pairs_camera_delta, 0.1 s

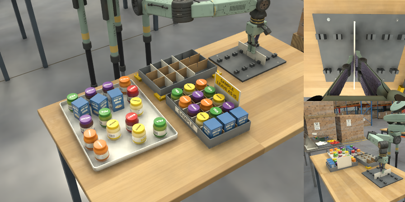R 498 -258 1784, 4 78 63, -85 36 -39, 2. Base. Camera 1009, -4 -78 -63

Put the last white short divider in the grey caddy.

position x=-2 y=-16 z=-14 grip=-2 | base forward=+0 left=+0 turn_left=+0.0
